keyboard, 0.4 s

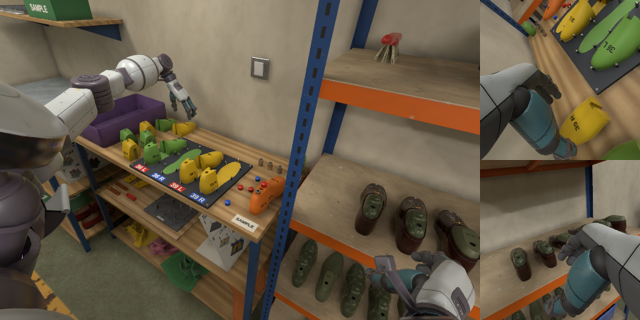R 324 431 273, 2 72 70, 97 -19 17, 79, tips 21 8 153, 30 108 155, 6 108 154. L -288 544 1233, 1 97 24, -83 -12 54, 89, tips 21 -3 153, 30 -113 155, 6 -112 155. Base. Camera 1514, 2 57 82, 100 -4 0

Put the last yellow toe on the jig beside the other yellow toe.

L> a2 f56 x1
